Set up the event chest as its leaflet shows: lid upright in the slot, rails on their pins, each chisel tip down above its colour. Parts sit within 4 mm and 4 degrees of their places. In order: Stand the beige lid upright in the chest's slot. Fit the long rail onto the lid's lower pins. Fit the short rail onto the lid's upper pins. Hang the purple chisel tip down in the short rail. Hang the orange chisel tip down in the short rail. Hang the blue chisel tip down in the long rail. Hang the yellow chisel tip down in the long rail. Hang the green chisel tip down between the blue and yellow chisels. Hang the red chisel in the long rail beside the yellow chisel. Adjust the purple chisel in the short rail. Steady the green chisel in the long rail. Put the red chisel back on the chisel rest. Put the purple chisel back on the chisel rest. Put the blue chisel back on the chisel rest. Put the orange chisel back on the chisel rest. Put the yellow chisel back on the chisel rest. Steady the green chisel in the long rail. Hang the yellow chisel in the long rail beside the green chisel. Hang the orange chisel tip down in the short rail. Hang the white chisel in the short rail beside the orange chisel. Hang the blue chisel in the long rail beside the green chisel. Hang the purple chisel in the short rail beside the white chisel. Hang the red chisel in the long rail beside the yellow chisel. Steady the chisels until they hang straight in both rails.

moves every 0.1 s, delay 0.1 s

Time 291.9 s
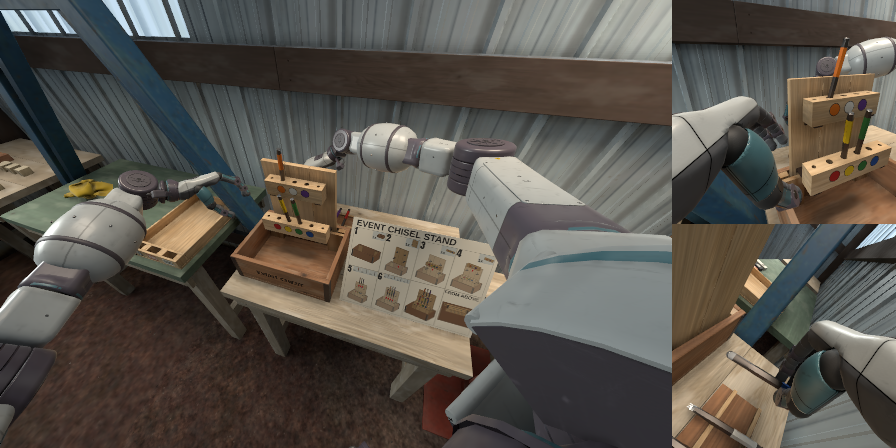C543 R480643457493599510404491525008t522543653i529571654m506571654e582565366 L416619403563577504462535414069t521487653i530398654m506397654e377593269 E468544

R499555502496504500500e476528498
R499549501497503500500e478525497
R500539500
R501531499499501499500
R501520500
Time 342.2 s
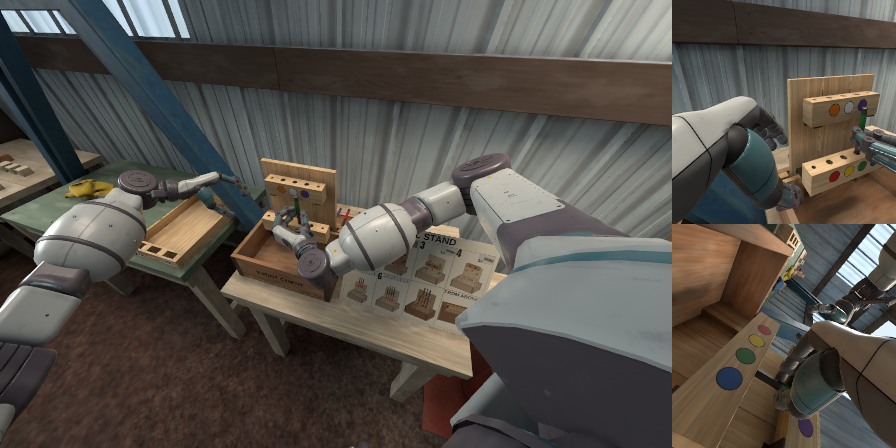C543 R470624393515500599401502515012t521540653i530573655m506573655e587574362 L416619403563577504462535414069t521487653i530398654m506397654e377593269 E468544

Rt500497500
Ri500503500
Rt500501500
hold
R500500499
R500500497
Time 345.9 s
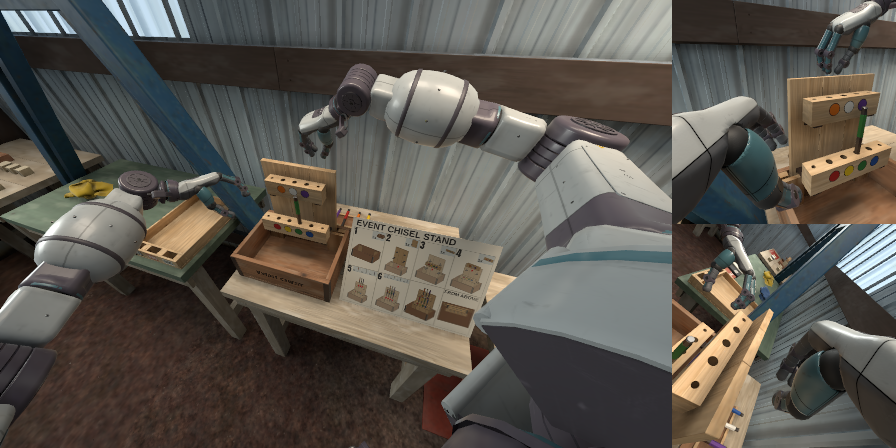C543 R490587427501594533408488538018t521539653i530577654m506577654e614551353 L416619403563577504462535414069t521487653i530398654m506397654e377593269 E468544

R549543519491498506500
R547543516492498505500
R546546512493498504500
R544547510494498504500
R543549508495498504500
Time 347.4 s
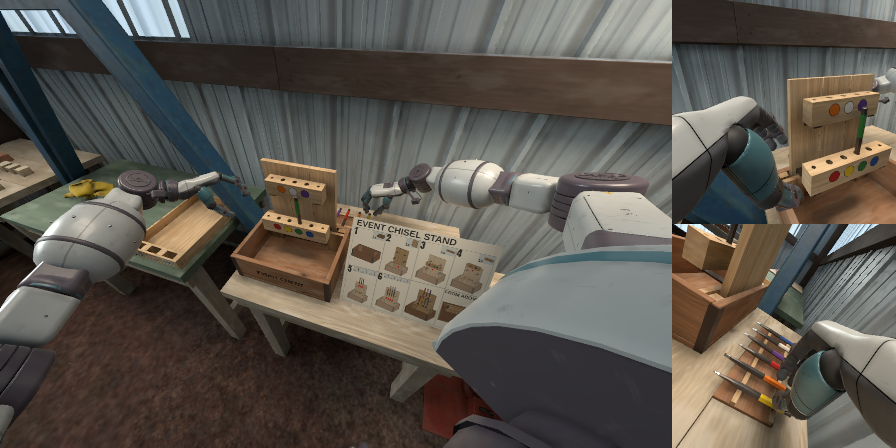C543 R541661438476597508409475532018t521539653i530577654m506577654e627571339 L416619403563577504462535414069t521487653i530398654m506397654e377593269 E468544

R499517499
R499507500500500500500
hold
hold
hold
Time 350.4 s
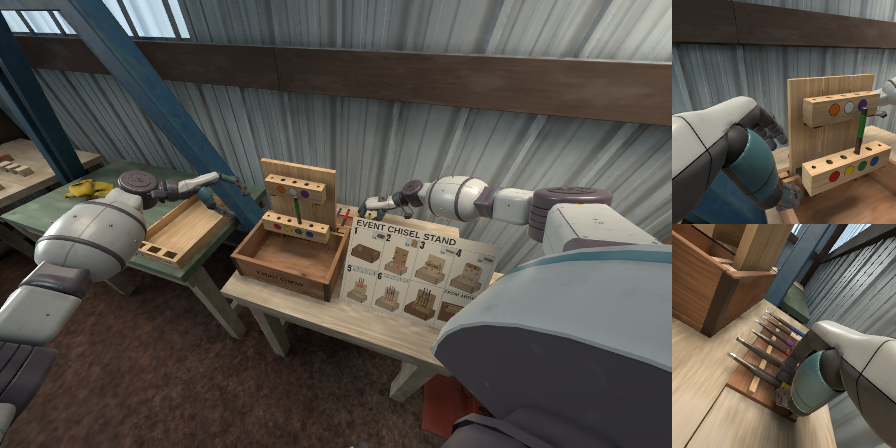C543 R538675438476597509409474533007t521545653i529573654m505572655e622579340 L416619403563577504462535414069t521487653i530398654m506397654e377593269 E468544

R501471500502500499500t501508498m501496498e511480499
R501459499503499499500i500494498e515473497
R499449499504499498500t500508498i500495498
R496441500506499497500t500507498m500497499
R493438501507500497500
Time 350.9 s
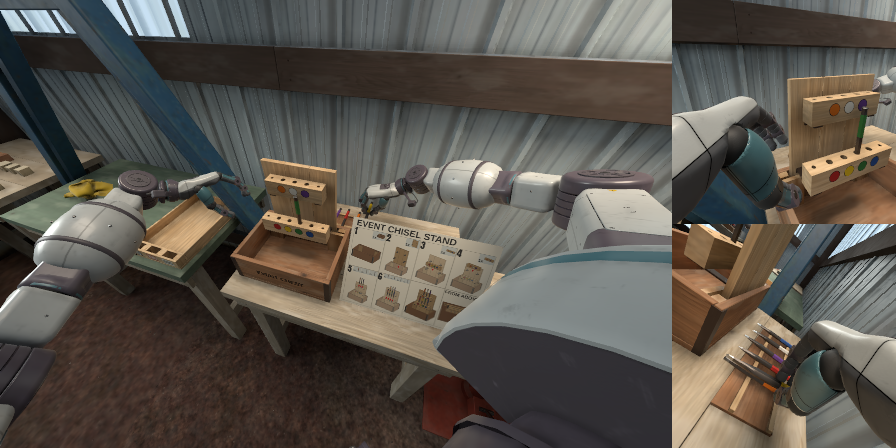C543 R538655438479597514408475531008t522544653i529572654m506572654e629568339 L416619403563577504462535414069t521487653i530398654m506397654e377593269 E468544

R488438501507499496500
R485437502507499496500i500496499
R480438503507499497500
R478440503507500497500t500507498e500483503
R474441503507500497500
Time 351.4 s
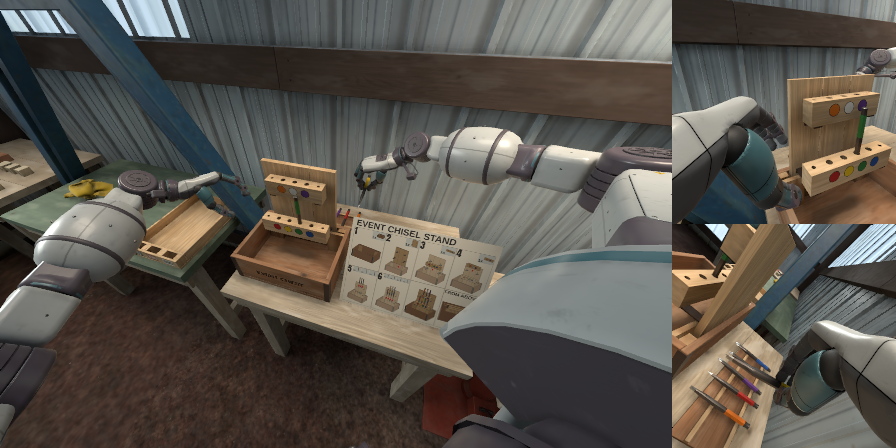C543 R531624439485595526406478527008t522544653i529572655m506572655e634557336 L416619403563577504462535414069t521487653i530398654m506397654e377593269 E468544

R472441503507500496500
R468443502507499496500
R466445502508499496500
R464446501508500497500
R462447499509500497500
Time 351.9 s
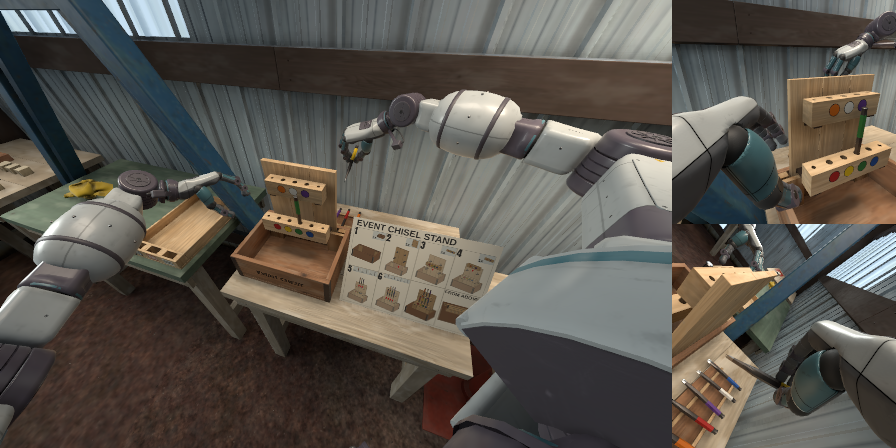C543 R516595441491592538405481523008t522544653i529572655m506572655e630552341 L416619403563577504462535414069t521487653i530398654m506397654e377593269 E468544

R459449495509500496500e478493518
R458452492510500495500e476492519
R456455486511500495500e474492519
R454462480511501495500e473495519
R452467473513501494500e472496519
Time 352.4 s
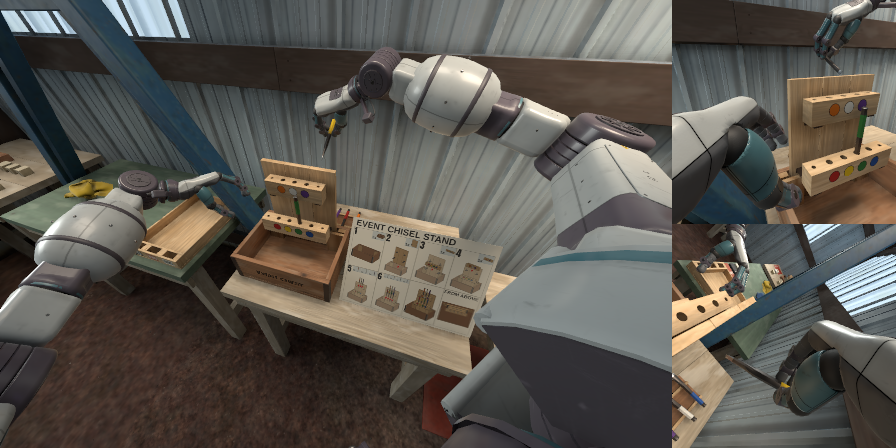C543 R495572438498585553403485521008t522544653i530572655m506572655e618549350 L416620403563577504462535414069t521487653i530398654m506397654e377593269 E468544

R453475467515502494500e471497518
R454488459516502493500
R457499454516502493500
R462514451516503492500
R467525451517503492500
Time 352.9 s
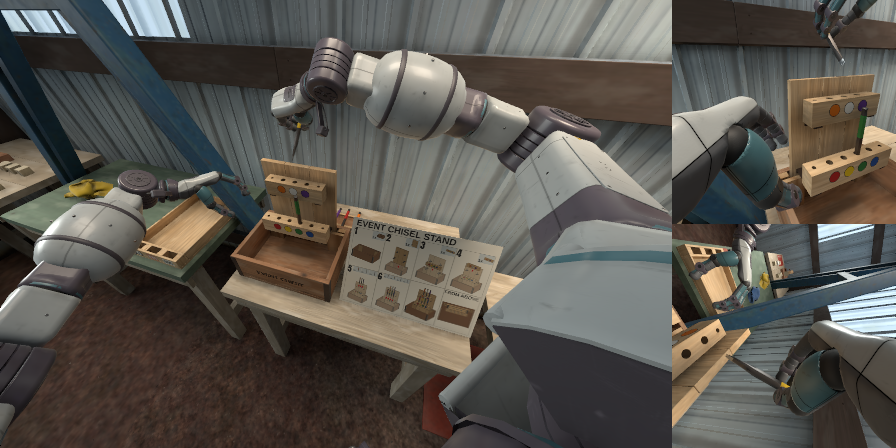C543 R472563420510568573403491521008t522544653i530572655m506572655e604549359 L416619403563577504462535414069t521487653i530398654m506397654e377593269 E468544

R472534453517503493500e466519512
R476542455517503493500e464523511
R480549458518504492500e461529510
R484553462519505491500e457536508
R487553470520507490500e456537505
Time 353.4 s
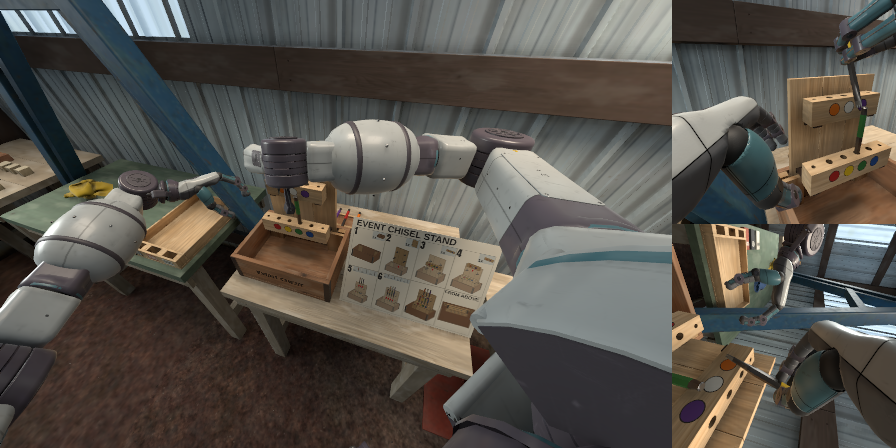C543 R460582398522541589403497526008t522544653i530572655m506572655e586560365 L416619403563577504462535414069t521487653i530398654m506397654e377593269 E468544

R491551477521508490500e457537501
R495545488520508491500e464531499
R499539498517507492500
R502528508512506494500
R504520512507504497500
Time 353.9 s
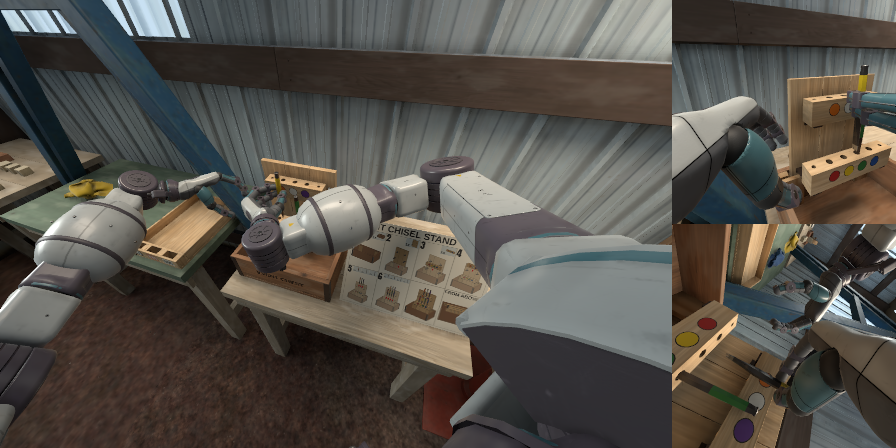C543 R458603391537506593407501537008t522544653i530572655m506572655e568576366 L416619403563577504462535414069t521487653i530398654m506397654e377593269 E468544

R505513512
R504508508
R502502505
R500501502
R500501500500500499500
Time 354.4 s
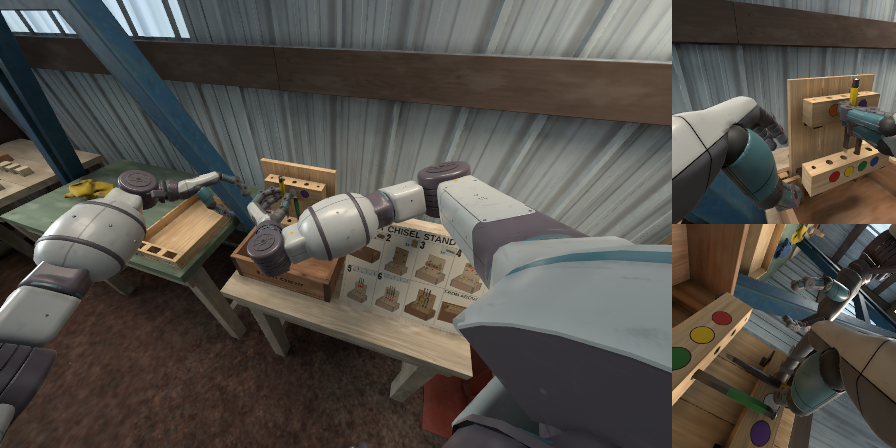C543 R459608396540502592408501540008t522544653i530572655m506572655e567580365 L416619403563577504462535414069t521487653i530398654m506397654e377593269 E468544

R500500500
R500499500
hold
hold
R500501500
R500503501
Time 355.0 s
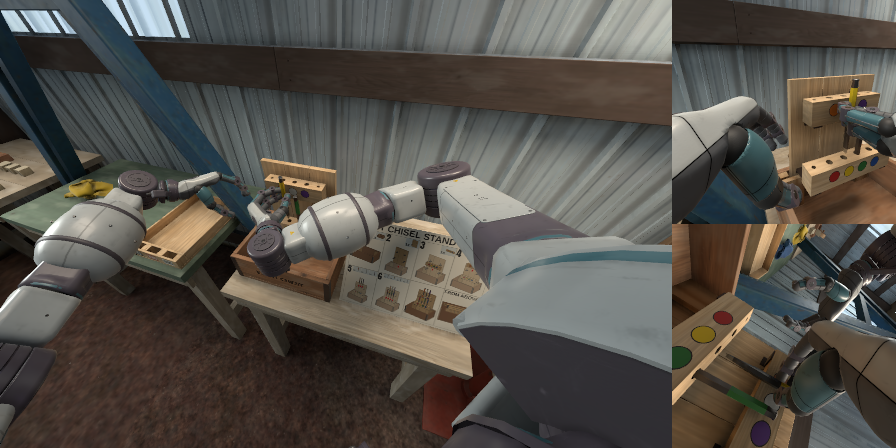C543 R459608396540502592408502540008t522544653i530572655m506572655e567580365 L416619403563577504462535414069t521487653i530398654m506397654e377593269 E468544

R500505501
R500507501499500500500
R500508500e499500500
R500509500
R500511500
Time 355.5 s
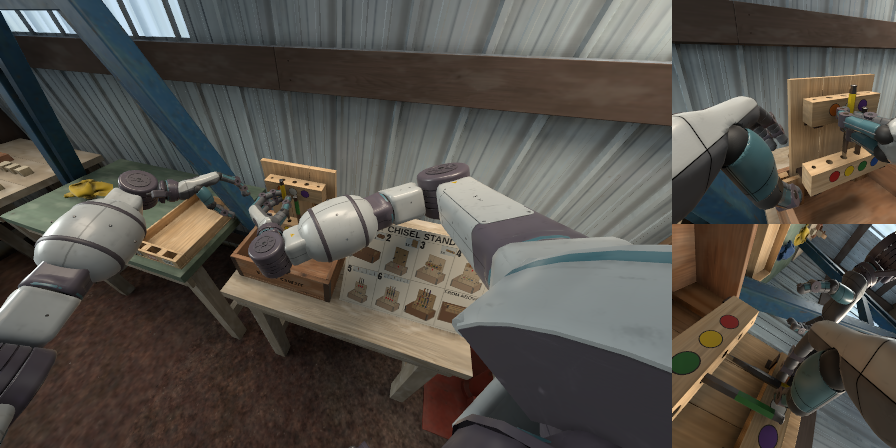C543 R459611396540503592408502540008t522544653i530572655m506572655e567581365 L416619403563577504462535414069t521487653i530398654m506397654e377593269 E468544

R500514500
R501515500
R500515501
R500515500
R500515500t499506498e498505499
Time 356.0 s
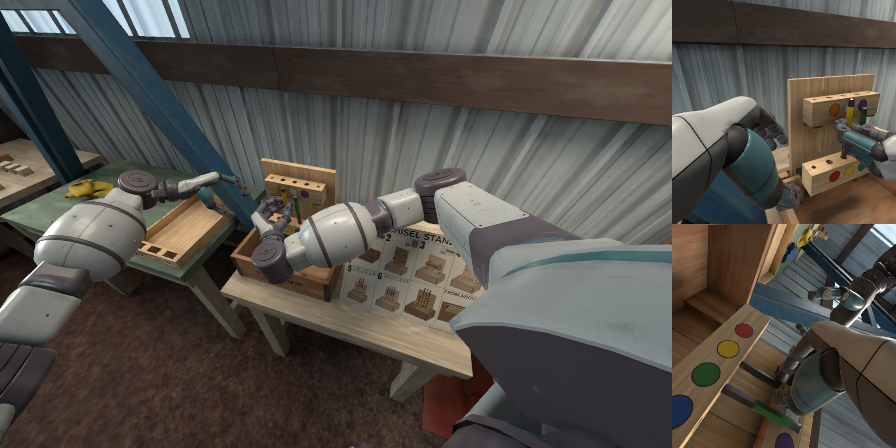C543 R459618396540503592408502540008t522544653i530572655m506572655e566584364 L416619403563577504462535414069t521487653i530398654m506397654e377593269 E468544

R500513500e498503499
R499509500
hold
R500502499
hold
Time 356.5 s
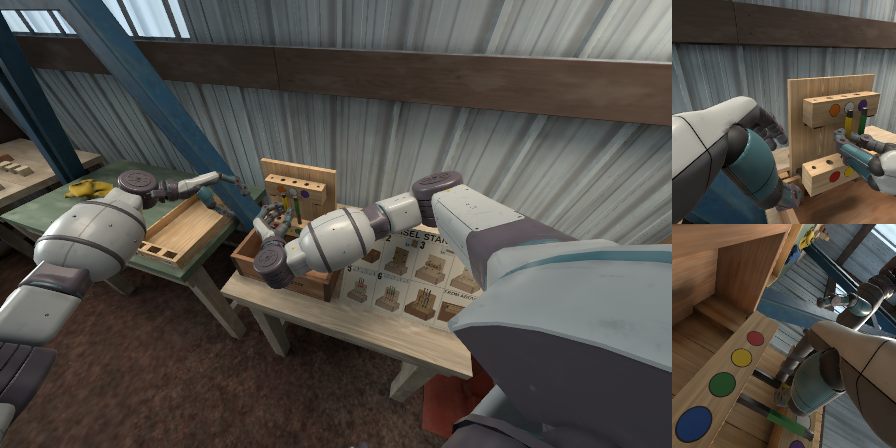C543 R459623396540503592408502540008t522544653i530572655m506572655e565586364 L416619403563577504462535414069t521487653i530398654m506397654e377593269 E468544

hold
R500500501
hold
R500501500
hold
R500500500
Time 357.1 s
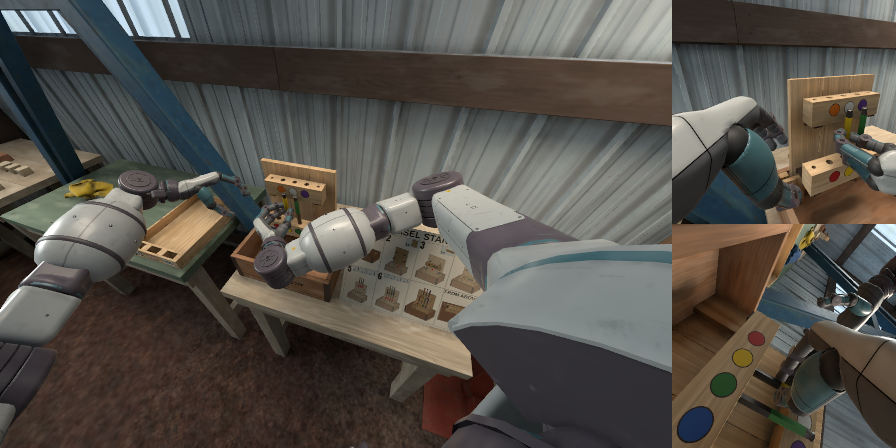C543 R459624396540503592408502540008t522544653i530572655m506572655e566586363 L416619403563577504462535414069t521487653i530398654m506397654e377593269 E468544

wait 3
R499500500
hold
R499500500500500499500
hold
hold
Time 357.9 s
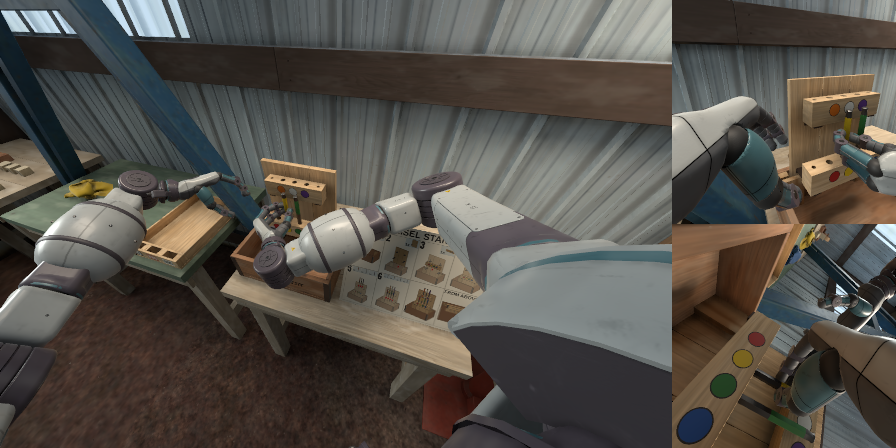C543 R459624397540502592408503540008t521544653i530572655m506572655e565586364 L416619403563577504462535414069t521487653i530398654m506397654e377593269 E468544

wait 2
Rt500503499i500498499m500498499
Rt501500500i500499500m500499500
Rt500499500i500501500m500501500
Ri500501500
Rt500499500i500501500m500502500
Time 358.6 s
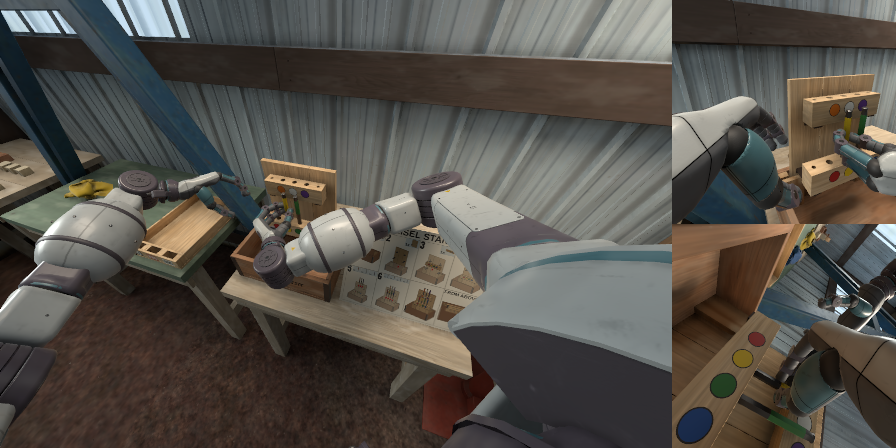C543 R459624397540502592408503540010t522542653i530573655m506573655e565586364 L416619403563577504462535414069t521487653i530398654m506397654e377593269 E468544

Ri500502500
Rt500496500i500504500m500504500
Rt500497500m500504500
hold
Rt500499500
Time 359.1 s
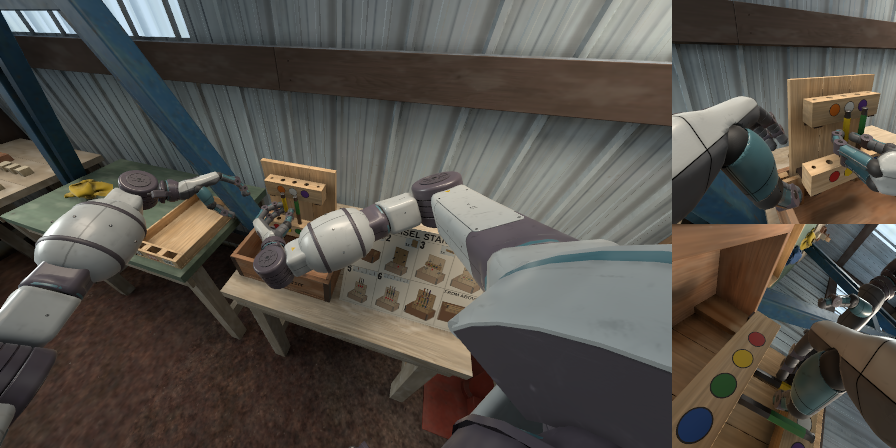C543 R459624397540502592408503540018t522539653i530577655m506577655e565586364 L416619403563577504462535414069t521487653i530398654m506397654e377593269 E468544

R499500498
R498500496
R497499491
R495499486499499500500
R493497481496497499500
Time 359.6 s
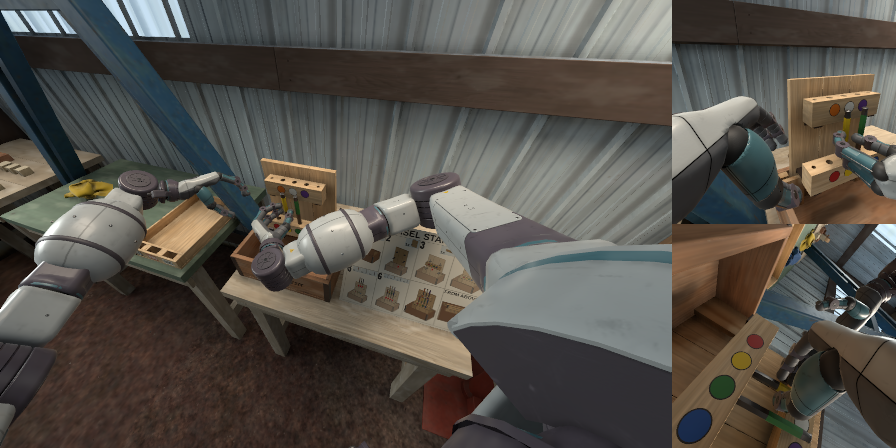C543 R458623394540502592408503540019t522539653i530578655m506578655e564586363 L416619403563577504462535414069t521487653i530398654m506397654e377593269 E468544

R492494478492495497500e498494503
R495485480487493495500i500499500m500499499e507483506
R499475486483490494500e518473507
R505463494480489495500e530464507
R510452500478490496500e535457506
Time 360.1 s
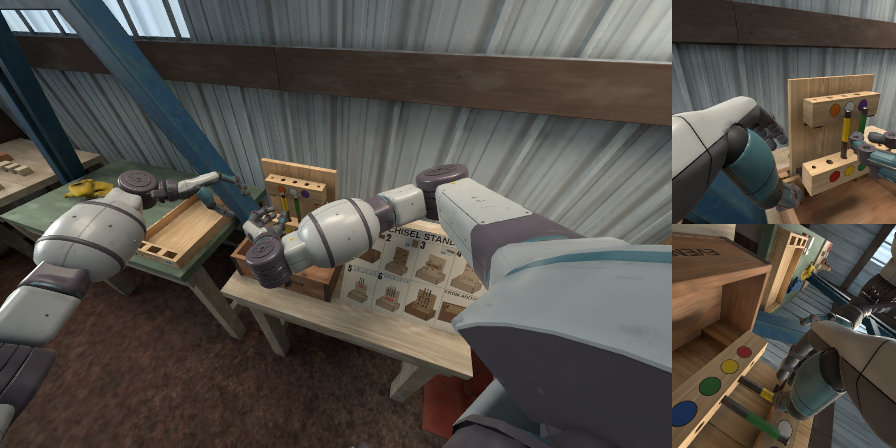C543 R455617385529519594405516526018t522539653i530577655m506577654e567581365 L416619403563577504462535414069t521487653i530398654m506397654e377593269 E468544

R514443507479493499500e538454503
R517437514481496502500e538455500
R520439522483500505500e538459496
R523444529484502507500e538465493
R526450537485504508500
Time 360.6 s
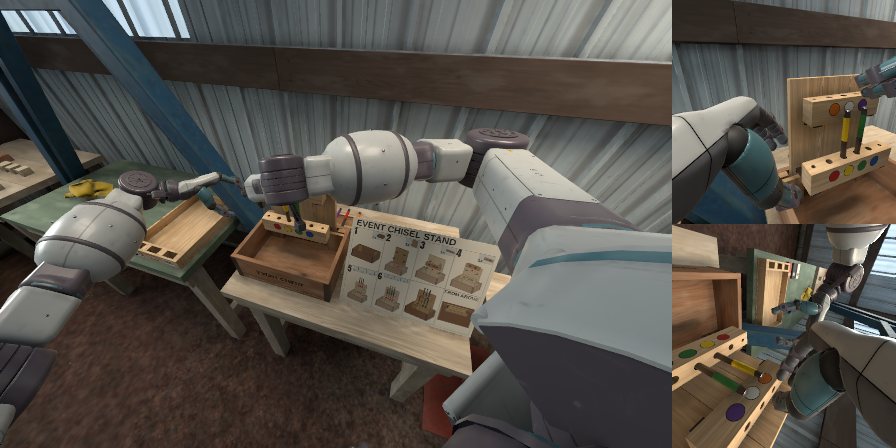C543 R463590390520549585403520512018t522538653i530577655m506577654e585560366 L416620403563577504462535414069t521487653i530398654m506397654e377593269 E468544

R530461543485504509500
R533475548485505509500
R535489553485505510500
R536505553484504510500e533496483
R536518551484503509500e530499484
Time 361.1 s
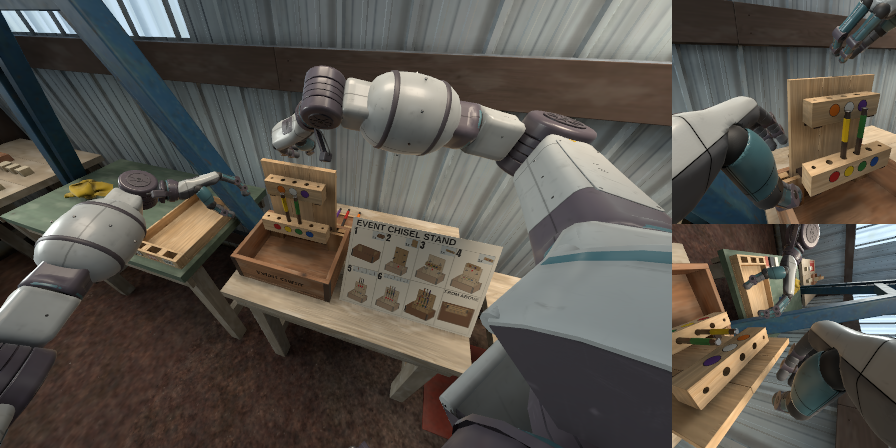C543 R478577412517572567402508516018t522538653i530577655m506577654e603551360 L416619403563577504462535414069t521487653i530398654m506397654e377593269 E468544

R537527547485503509500e526502485
R538536542486503508500e523506485
R538541537487502508500e522507485
R539543531488501508500
R540549525488501508500
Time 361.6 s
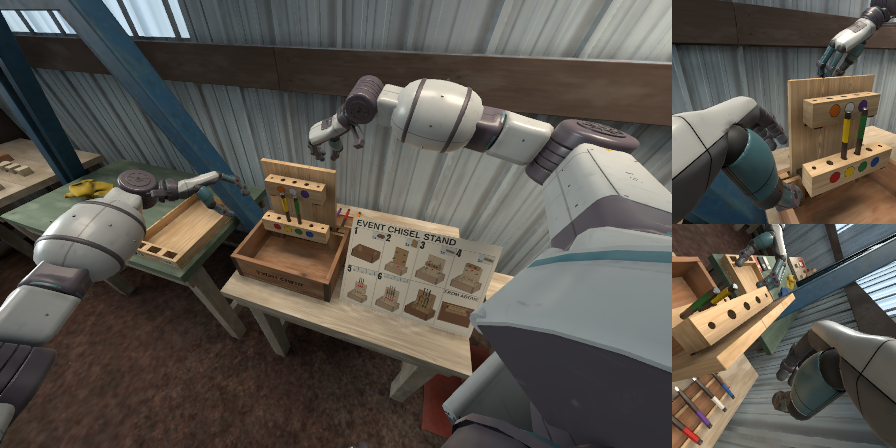C543 R499596434506590544402497519018t522538653i530577655m506577654e618553351 L416619404563577504462535414069t521487653i530398654m506397654e377593269 E468544

R539551520488501508500
R539551516489501508500
R538554513489501507500
R536556510489501507500
R533557507490501508500e505514494
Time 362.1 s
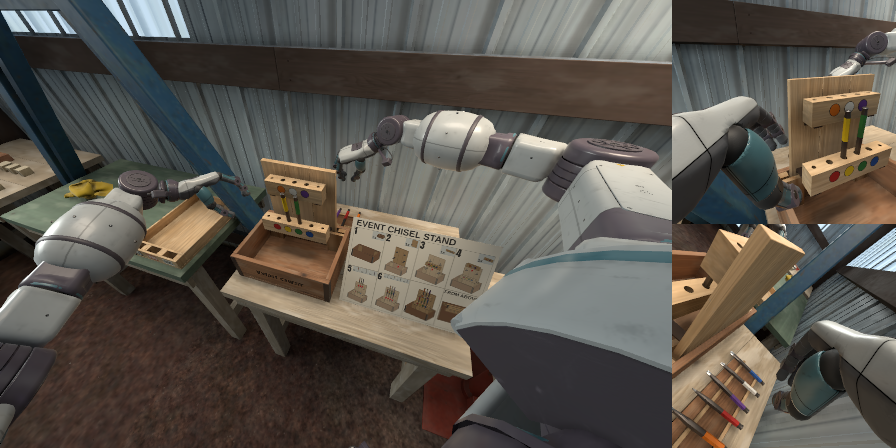C543 R516620441495596527403489522018t522538653i530577655m506577654e624557346 L416619403563577504462535414069t521487653i530398654m506397654e377593269 E468544

R529560505490502509500e502517495
R524562504491502509500e497522498
R516561503492503509500
R511560502493503508500
R505553502495502506500
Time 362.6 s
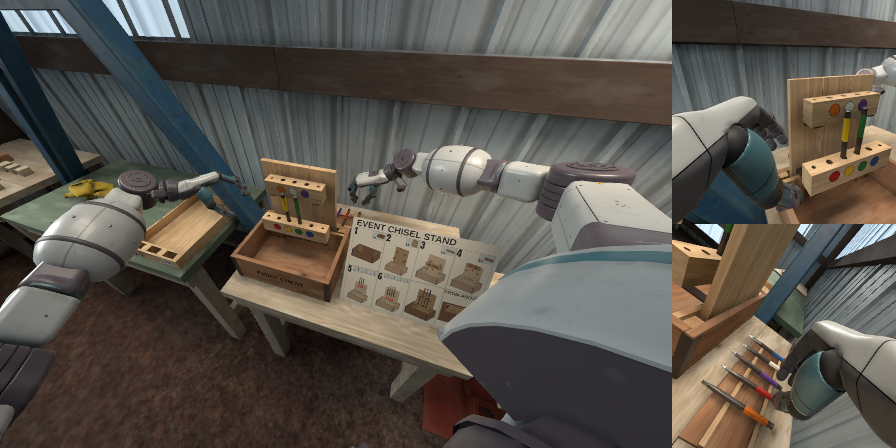C543 R528650442480597512407478528018t522538653i530577655m506577654e623567344 L416619403563577504462535414069t521487653i530398654m506397654e377593269 E468544

R501543501497502504500
R498532500
R498521500e492509502
R499510500500500500500
R499503500
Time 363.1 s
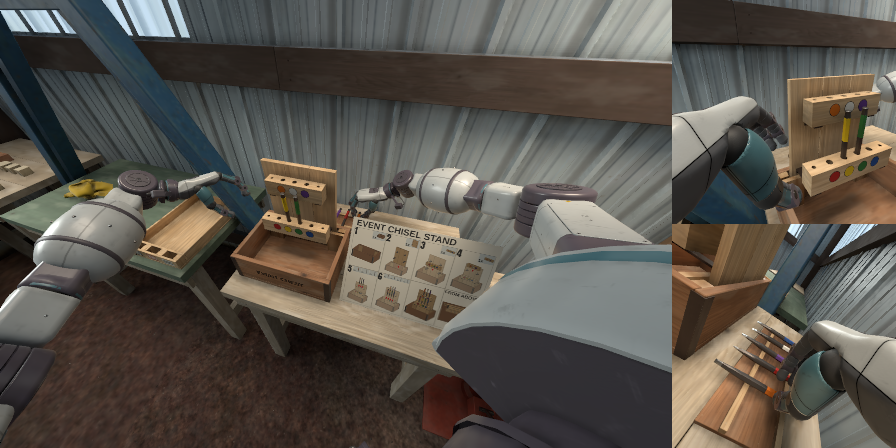C543 R528668443475597508409474531018t522538653i530577655m506577654e617580344 L416619403563577504462535414069t521487653i530398654m506397654e377593269 E468544

hold
hold
hold
hold
R500503499
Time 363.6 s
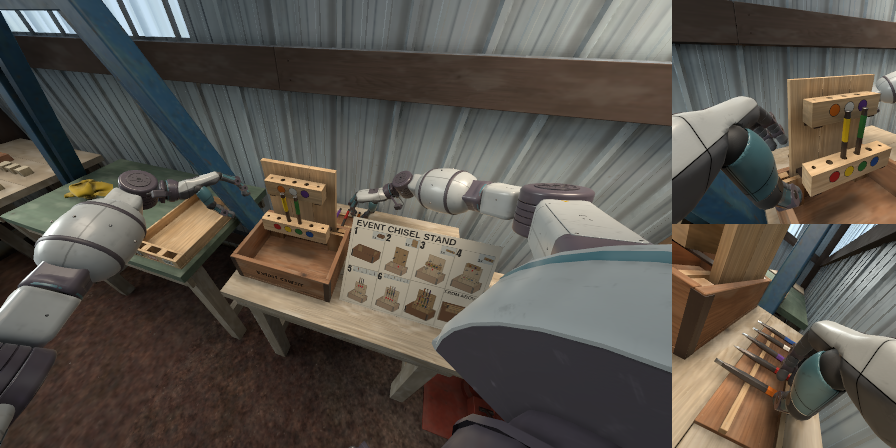C543 R528669443475597508409474531018t522538653i530577655m506577654e617580344 L416619403563577504462535414069t521487653i530398654m506397654e377593269 E468544

R499505498
R498509497
R498510497501500499500
R498510498
R498508500
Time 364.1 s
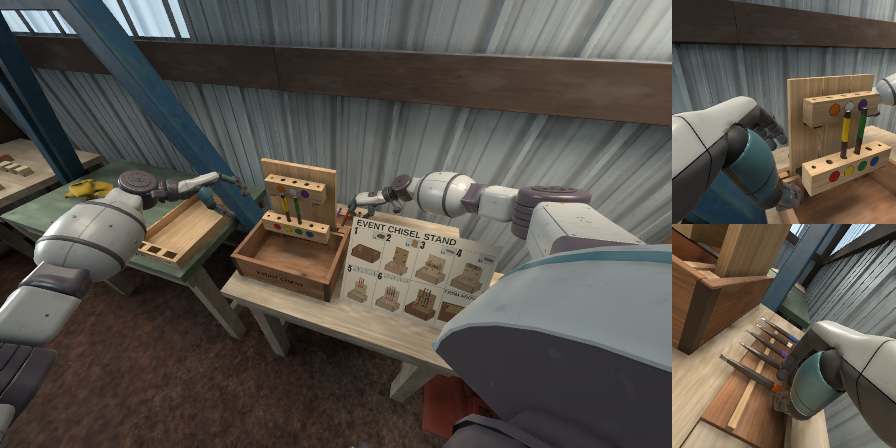C543 R527672442476597509408474531018t522538653i530577655m506577654e616581344 L416619403563577504462535414069t521487653i530398654m506397654e377593269 E468544

R498507501
R498506500
R499503500
hold
hold
Rt500503500i500496500m500497500
